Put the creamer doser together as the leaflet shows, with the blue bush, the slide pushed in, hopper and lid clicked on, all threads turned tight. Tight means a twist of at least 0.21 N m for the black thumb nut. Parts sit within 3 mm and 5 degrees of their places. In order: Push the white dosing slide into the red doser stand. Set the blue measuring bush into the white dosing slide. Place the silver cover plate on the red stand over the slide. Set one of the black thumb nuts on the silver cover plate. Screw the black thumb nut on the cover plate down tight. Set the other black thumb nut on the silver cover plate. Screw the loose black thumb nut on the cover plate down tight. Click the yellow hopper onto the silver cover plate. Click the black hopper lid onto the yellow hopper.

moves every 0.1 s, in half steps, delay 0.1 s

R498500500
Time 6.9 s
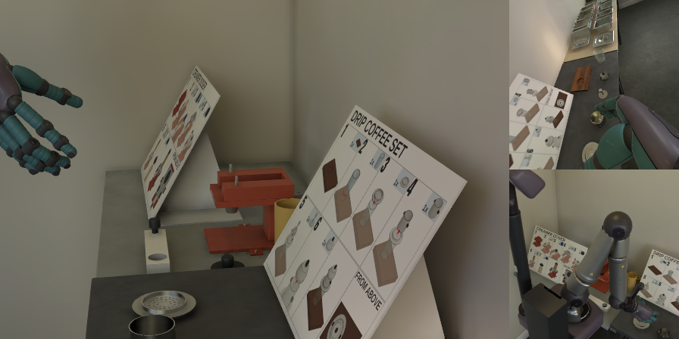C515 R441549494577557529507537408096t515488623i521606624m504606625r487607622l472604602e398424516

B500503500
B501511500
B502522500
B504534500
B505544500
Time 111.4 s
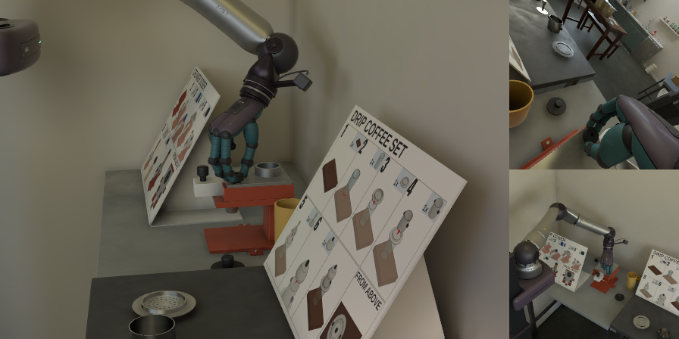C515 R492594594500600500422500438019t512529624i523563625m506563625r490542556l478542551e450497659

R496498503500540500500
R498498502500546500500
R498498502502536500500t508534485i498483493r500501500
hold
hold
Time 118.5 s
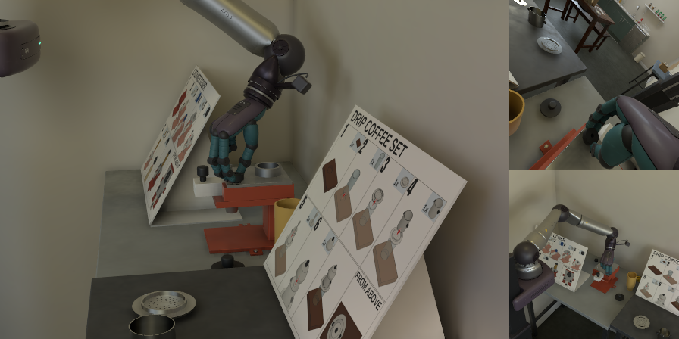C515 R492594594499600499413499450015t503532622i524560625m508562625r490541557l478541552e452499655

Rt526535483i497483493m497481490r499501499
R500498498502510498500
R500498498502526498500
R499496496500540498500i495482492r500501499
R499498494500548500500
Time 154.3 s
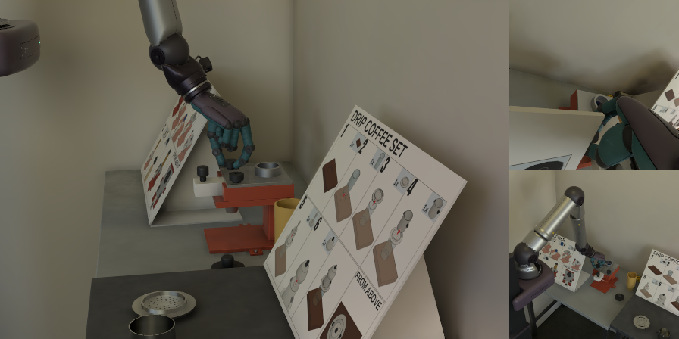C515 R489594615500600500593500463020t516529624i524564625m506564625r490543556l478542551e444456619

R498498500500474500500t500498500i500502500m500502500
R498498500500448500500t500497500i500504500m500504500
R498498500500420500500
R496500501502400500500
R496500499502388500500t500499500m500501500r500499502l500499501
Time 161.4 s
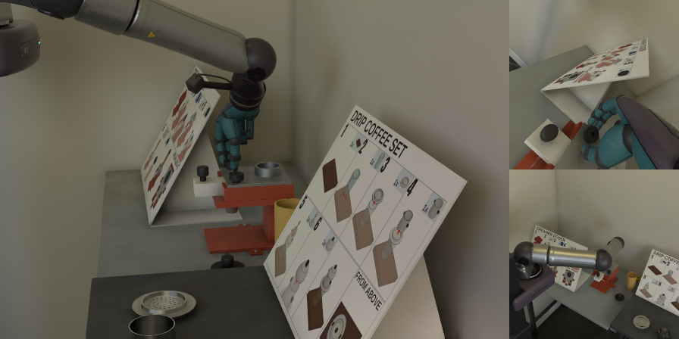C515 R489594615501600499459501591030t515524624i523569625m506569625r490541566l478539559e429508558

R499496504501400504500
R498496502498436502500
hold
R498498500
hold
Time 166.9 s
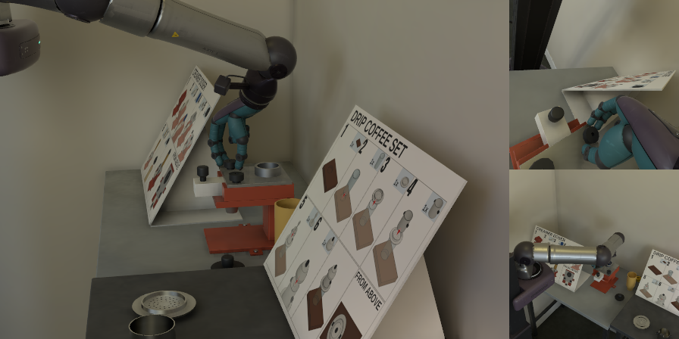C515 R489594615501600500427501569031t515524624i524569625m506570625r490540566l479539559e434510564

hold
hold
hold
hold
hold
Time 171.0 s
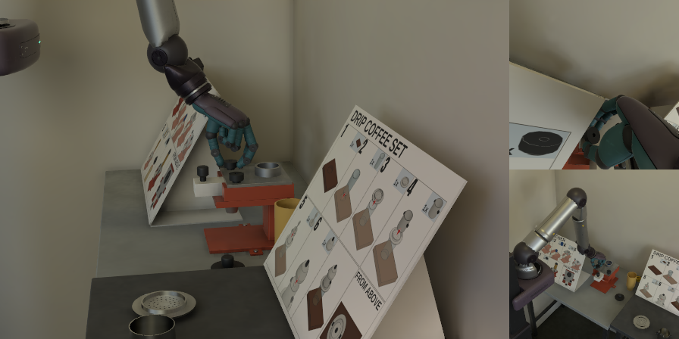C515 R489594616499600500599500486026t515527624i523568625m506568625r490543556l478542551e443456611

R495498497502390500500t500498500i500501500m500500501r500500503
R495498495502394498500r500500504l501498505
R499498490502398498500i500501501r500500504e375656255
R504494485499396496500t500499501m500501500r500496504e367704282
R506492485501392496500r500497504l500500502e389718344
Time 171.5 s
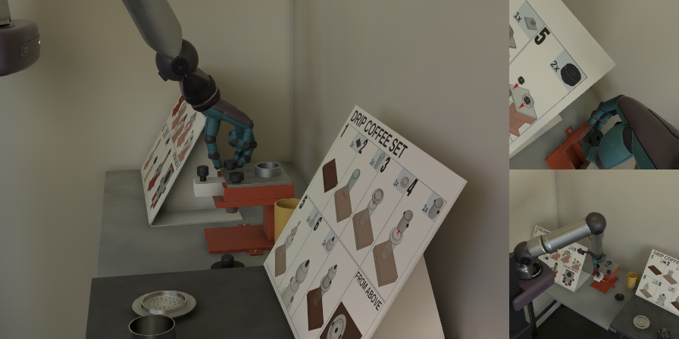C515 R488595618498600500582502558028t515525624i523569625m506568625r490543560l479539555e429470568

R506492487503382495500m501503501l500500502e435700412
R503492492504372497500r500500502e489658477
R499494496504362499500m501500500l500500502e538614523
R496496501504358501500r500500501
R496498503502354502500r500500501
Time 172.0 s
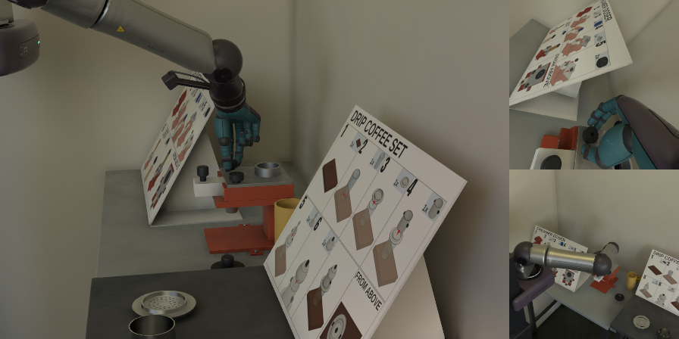C515 R489594615501600499512501599030t515524625i523569626m507570626r490540565l478539558e418505550

R497498505502354502500m499500500l501500501
R497498505500364502500i500501500e598514597
R497496505500380502500
R497496505498412502500
R498496502498448502500
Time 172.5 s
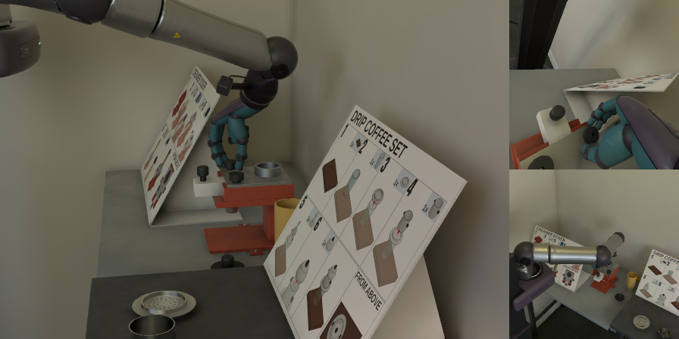C515 R489594615501600500425501567031t515524625i523570626m506570625r490540566l479539559e436511566

R498498502
hold
hold
hold
R498498500500502500500t500505500i500494500m500495500
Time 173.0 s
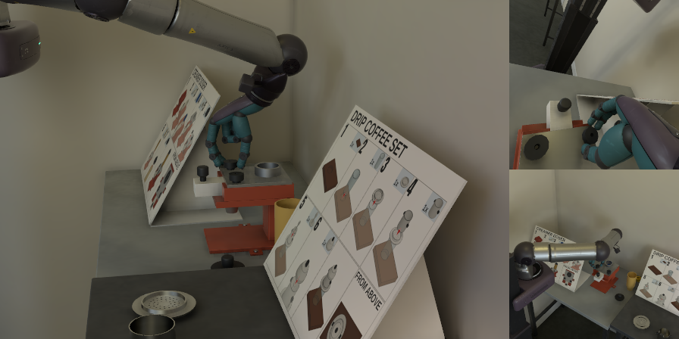C515 R489594615500600500412500548031t515524625i523570626m506570625r490540566l479539559e440510571

R498498500500504500500
R498498500500506500500t500503500i500499500m500499500
R498498500500514500500t501510498i500498499m500498499r500501499l500500499
R498500500500536500500t501514496i499495498m500496498r500500497l500500497
R496500501500564500500t501516495i499493498m500494498
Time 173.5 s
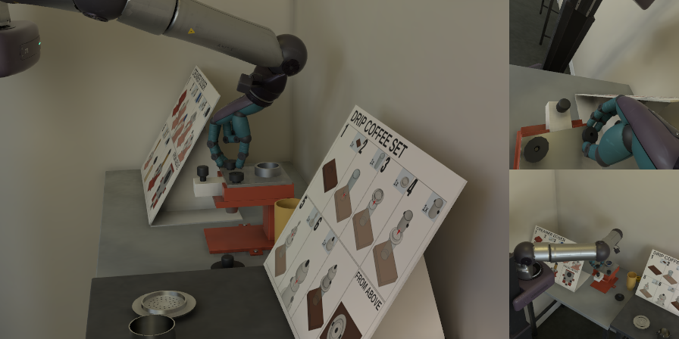C515 R489594615500600500415500552022t515528625i524566625m506565625r490540565l479539559e440510571

R496500501500598500500t502516495m500495498r500500497l501500497e433506429
R496498501500622500500t503518495i499492498m500493498r500500497l501501498
R496498503502638500500i499491498r500500497l501501498
R496498503502644500500r500500497l500500498e397480413
R496498503502646500500t503517495i499492498r500500497l500500498
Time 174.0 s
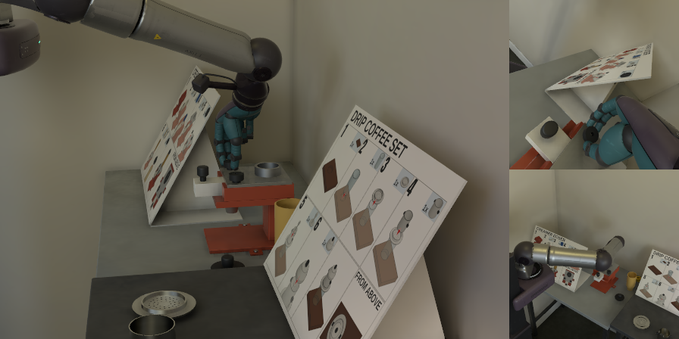C515 R489594615500600499471501596020t514529624i524564625m506564625r490540560l479540555e428509558

R496498503502644498500t503515496i499494498m500495498l500500498
R496498503502634498500t503512497i499495499m500496499r500501498l500501498
R497500505504622497500t502510497i499496499m500497499
R495502507504610497500t502509498m500498499l500501499
R493500507504602499500i499497499r499501499l500501499e606300665
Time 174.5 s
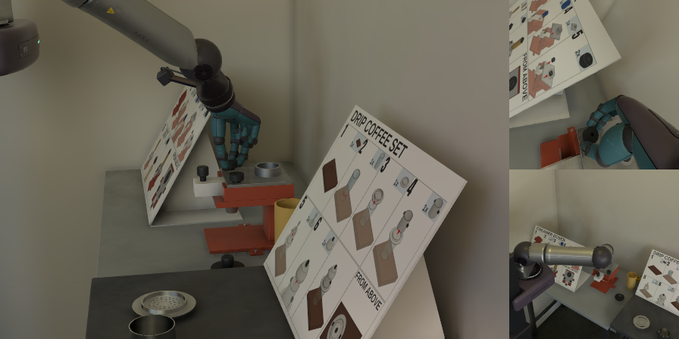C515 R489594615499600499560502580021t514528624i524564625m506564624r491541557l479541552e417492550

R495498505502598498500t504512497e616322710
R498496500500598498500t506515496i500497499m500495499r499502499
R501492496497606496500t505516496i500495499m500493498
R503492494495614497500t504517495m500491497
R503492494495614497500t503515496i499496499
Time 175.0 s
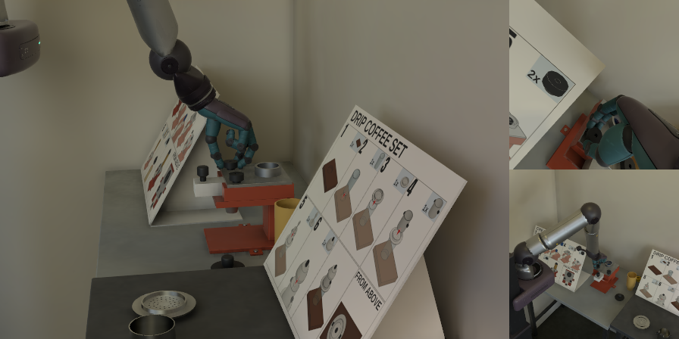C515 R488595616498600502598501522018t516531624i523561624m506567625r490542556l478542551e437461586

R501492494496606499500t502512497i499497499m500492498
R499492494496580499500t501510497m499493498
R499492496496548499500t500508497i500498499m499494498
R497494496t499504499i500499500m500496499
Rt498503500r500500501l500500501
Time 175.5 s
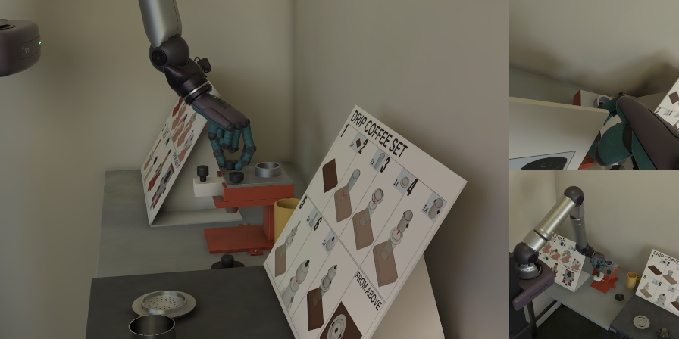C515 R489594616500600501594500465019t517530624i524563625m506567625r490543556l478542551e444456620

Rt498504499m500495498
R497496496t498506498i499498499
R497496496500498500500t499504499i499499499m500497499
R497496496500492500500t500501500i500499500m500499500
R497496496500480500500t500498500i500502500m500502500
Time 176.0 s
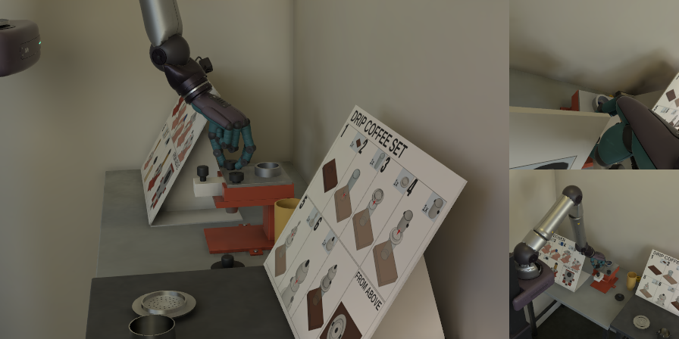C515 R489594616500600500593500464021t517529624i524564625m506567626r490542557l478542552e444456622

R497498496500456500500t500496500i500504500m500504500
R498500498500430500500t500496500i500505500m500505500
R498500498502406502500t500497500m500502500
R496500501502392500500t499498500r500499502l500499501
R496498499502392500500t498499500m500499500l501498503
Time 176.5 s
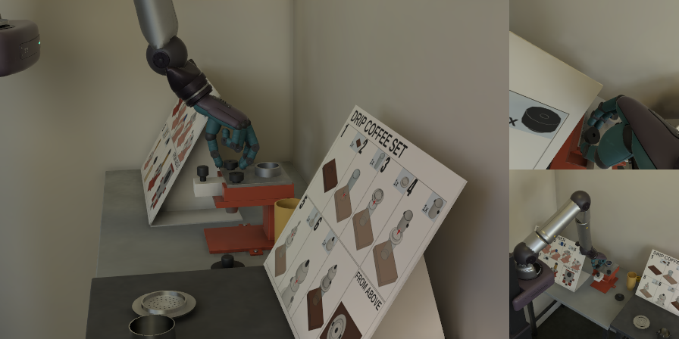C515 R489594616499600500600501503030t517525625i524569625m506571626r490542557l478542552e442457607

R496498499502396498500m500499500r501497504l501498505
R497498496502402498500r500499505
R501496492499404496500l500499504e371678268
R506494485499400496500r500501503l500500502e372710310
R508492485501394496500r500500502e404708376
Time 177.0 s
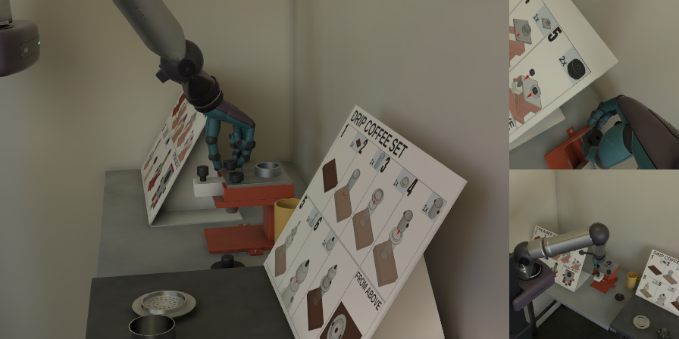C515 R487595617498600499574502567029t516524625i524569625m506568624r490540563l478539558e427473564

R505492489504380497500
R501492494504368497500m500503501
R500494498504360499500m500501500
R498494500504356499500r500500501l501500501e582566563
R498496502502354502500
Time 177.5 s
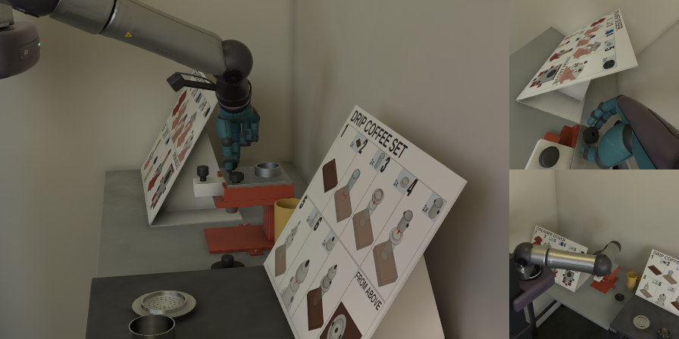C515 R489594615500600499497501600031t516524625i524569625m506570626r490540565l478539558e419506551

R496496503502354502500m500499500
R498498500500368502500e590506594
R498498500500386502500t499500500
R498496500500422502500
hold
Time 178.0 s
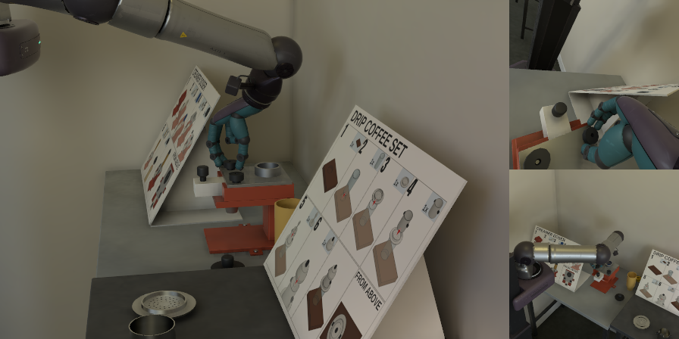C515 R488594615500600501419500558030t515524625i524569625m506569626r490540566l479539559e437511567

hold
hold
hold
hold
R500500500t500505500i500496500m500495500
R500500498500504498500
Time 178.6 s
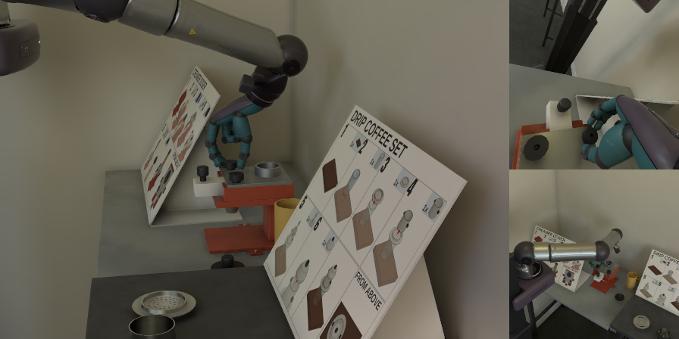C515 R489594615499600501412499548030t515524625i524569625m506569626r490540566l479539559e440510572

R500500498500508498500t500502500i500498500m500498500
R498498498500514500500t501508497i499498499m500498498r500500499l500500499
R498498500500536500500t502516495i499495498m500494497r500500497l500500497
R498498500500564500500t502521493i499492497m500491496e459510453
R496498501500598500500t503527490i498488496m499487495r500500497l501500497
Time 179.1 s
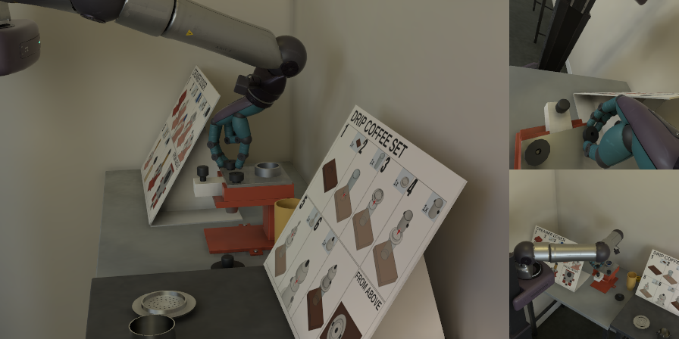C515 R489594615500600500419500558021t515529624i524565625m506565625r490540564l479539557e439510570

R496498501500622500500t504530488i498486496m499486494r500500497
R496498501500636500500t505531488i498486496m499485494l501501498e405492410
R498498502502642500500t505530488m500486494r500500497l500500498
R498498502502646498500t504527490i498488496m500487495l500500498
R498498502502644498500t503523492i498490497m500490496r500501497l500500498e424422448
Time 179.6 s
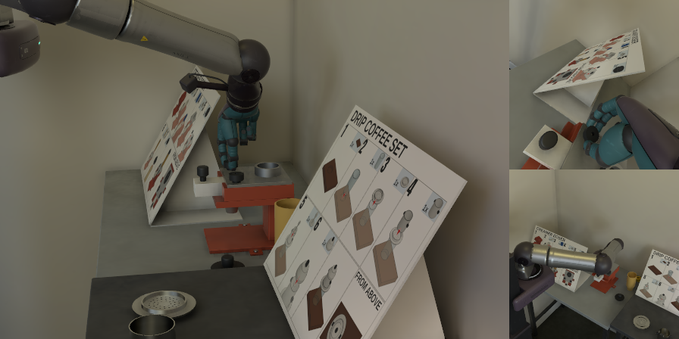C515 R489594615499600499491501600019t514530624i524564625m506564624r490540560l479540554e424510554

R498498502502632498500t503519494i498492498m500492498l500501498
R499498504502618498500t502516495i499494498m500494498
R497500505504606499500t502514496i499495499m500495498r499501499l500501499
R495500507504596499500t502512497i499496499m500495498l500501499
R497498505504592497500m500496499r500501499e621320703
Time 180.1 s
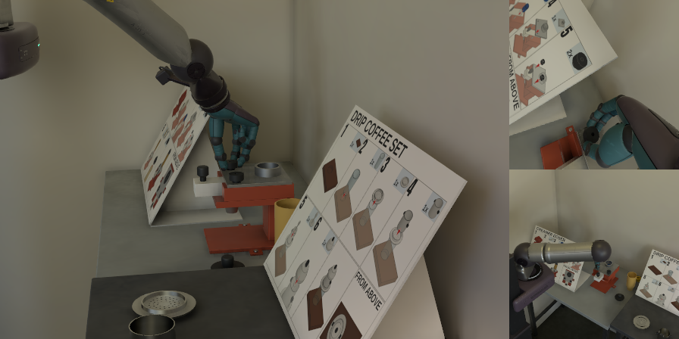C515 R488594615499600499571501571020t514529624i523564625m506564624r490541557l478541552e419486553

R500498502500590498500t505515496i499496499m500494498r500501499
R502496500498598498500i500496499m500493498
R502496498496608499500t507516496r500501499
R502496498494612499500
R502496498494608499500i499495499e537480707
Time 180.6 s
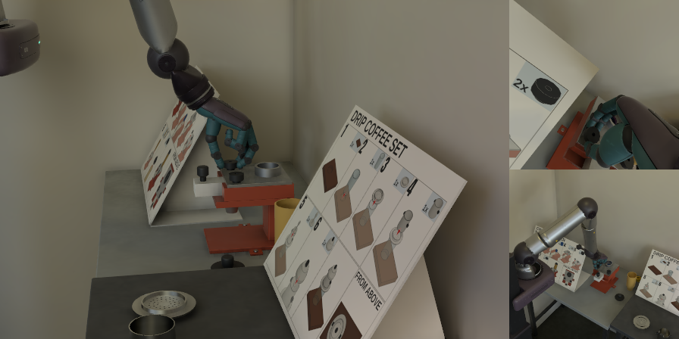C515 R488594615499600502599501510020t513529624i524564625m506565625r490543556l478542551e439459593

R500496500496588499500
R500496500498556498500t503514496
R500498502498528500500
Rt502512496i499495498m500495498
R500498502t502511497
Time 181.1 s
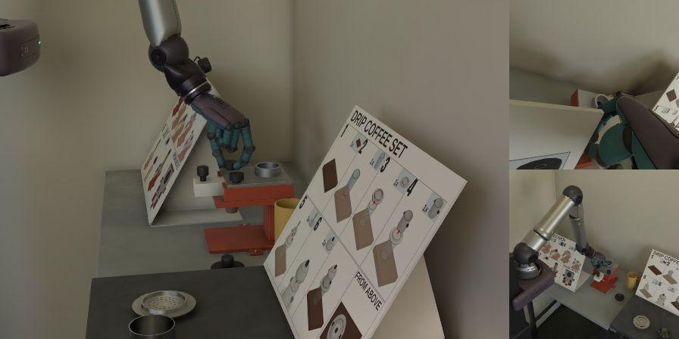C515 R489594615500600501593500464020t516529624i524564625m506565625r490543556l478542551e444456621

Rt502511497i499496499m500496499
Rt502513496m500495498
Rt502512497
R500498500500494500500t501505499i500498499m500498499
R500498500500486500500t500499500i500501500m500501500
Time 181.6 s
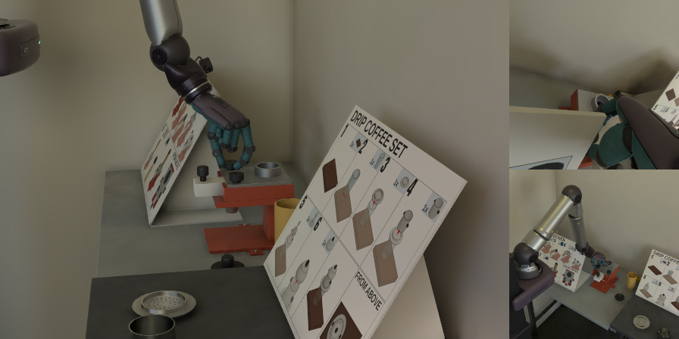C515 R489594615500600500593500463021t515529624i523565625m506565625r490543556l478542551e444456623

R500498500500462500500t500497500i500503500m500503500
R498498500500434500500t500497500i500504500m500504500
R496500499502410500500i500501500
R496500499502396500500m500501500
R496500499502390500500i500499500
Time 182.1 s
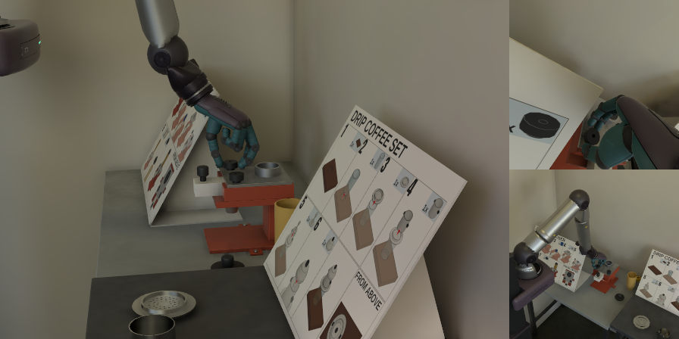C515 R489594616499600500600501500028t515525624i523567625m506569625r490543556l478542551e443457609

R496498499502396498500t500499500i500501500r500499502l500499501
R495498495502402498500i500502500m500501500r500498506l500498505
R499496490500408498500r500500505l500499504e372670259
R504494485499404496500r500499503l500499503e366716293
R506492485501396496500m501502501r500500502l501500502e391724358
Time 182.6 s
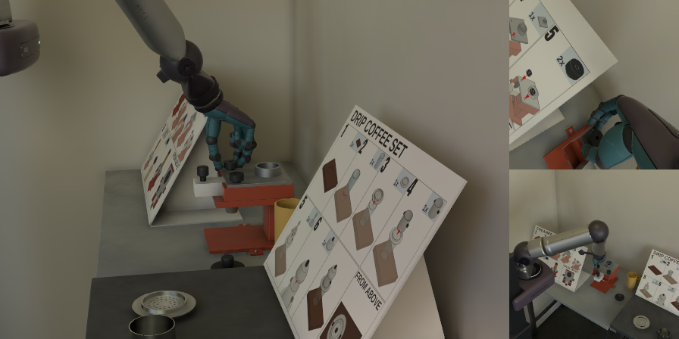C515 R488595617498600499576502565029t515524624i523569625m506568624r490542561l478540555e428472566

R505492489504382497500m501502502r500500502
R501492494504368499500r500500502l501500502
R498494500504356499500r500500502l500500502
R496496503504348501500m499500499r500500502e588568568
R495498505502346502500r500500502l500500502
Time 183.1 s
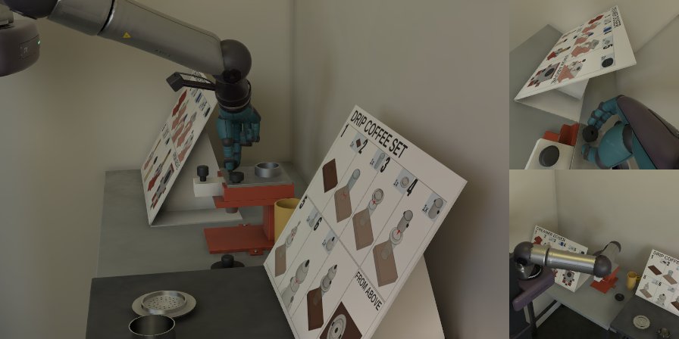C515 R489594615501600498499502600030t515524624i523569625m507570626r490541564l479540558e418507550

R495498505502344502500r500499501
R497496505500350502500r500499501e606508608
R499496504501364504500
R499496504499390504500
R498496502498430502500
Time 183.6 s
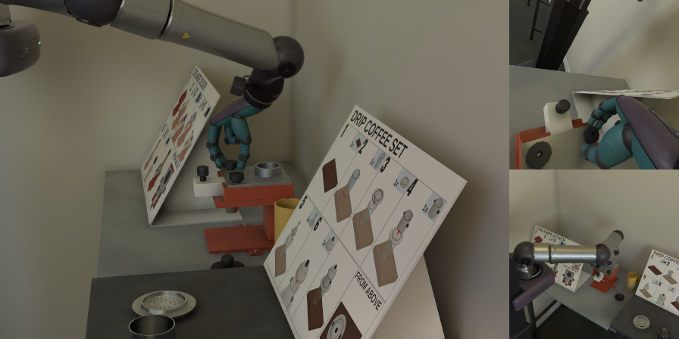C515 R489594615501600501414500551030t515524624i523569625m506570625r490540566l479540560e438512568

Rl500499500
R498498500498486500500
hold
hold
Rt500503500m500499500
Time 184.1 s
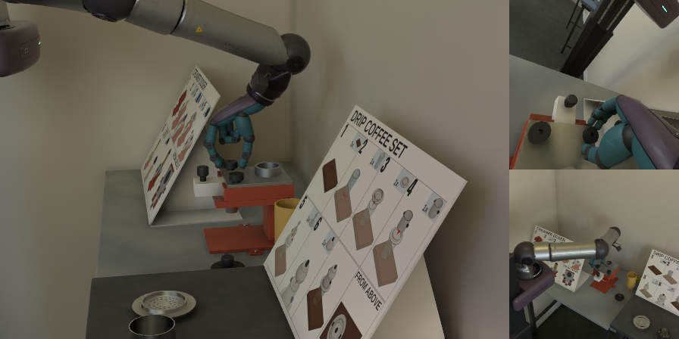C515 R489594615500600500405500530030t515524624i523569625m506570625r490540566l478539560e443510575

R496498503500502500500t500505500i500497500m500496500
Rt500505500
R496498501500504500500t500505500i500497500m500496500
R496498501500508500500t500499500i500497501m501496501
R496498501500516500500i500497500m501496500
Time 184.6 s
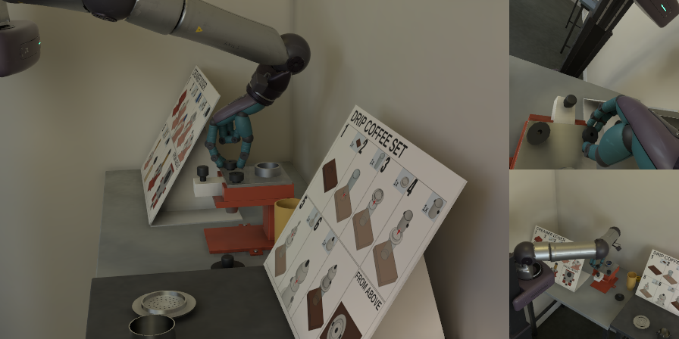C515 R489594615500600500405500531023t515527625i523566625m506566625r490540566l478539560e443510575

R496498501500538500500i500495500m500501500
R498500500500562500500i500494500e466512458
R498500500500592500500t501509498i500497499m500496499
R500500500500612500500t502521494i499493497m500489497r500500498l501501498
R500498500500626500500t504532489i498488495m499485494r500500497e413504411
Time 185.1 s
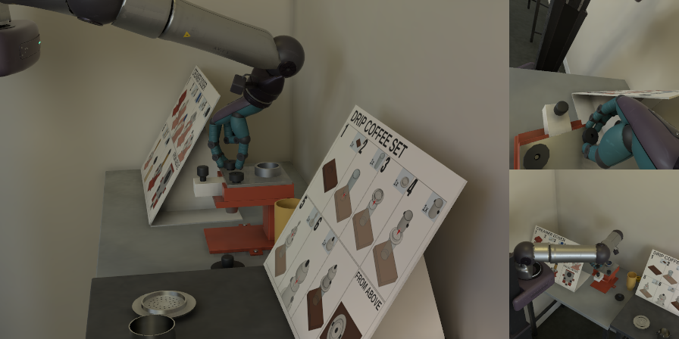C515 R488594615500600500423500564021t514526624i524562626m506564625r490540566l478539560e438511569

R498498500502630500500t504529489l501500497
R498498500502634498500t504531488i497486495m499485493r500500497l500500497
R498498500502634498500t504534486i497484494m500484493r500500497e403468425
R498498502502634498500t504534485i497483493m500483492r500500497l500500498
R498498502502632498500r500500497l501501498
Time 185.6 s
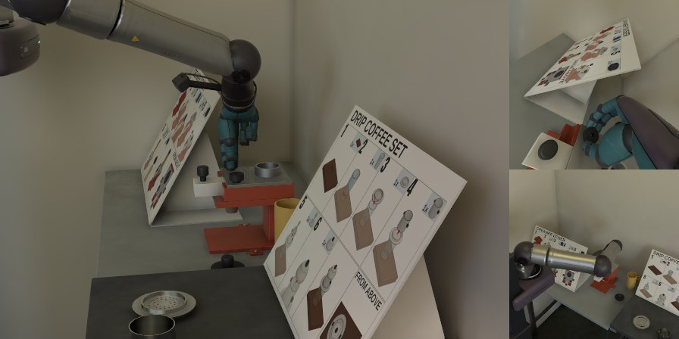C515 R489594615500600499504501600018t515529624i524562625m506563625r491540561l479539555e421509552

R496498503502618498500l501501498
R496500503502602498500t505535485i496484494r500501498l500501498
R495500505502590500500
R495500505502584500500
R496498503502582500500r499501499l500501499e618328708
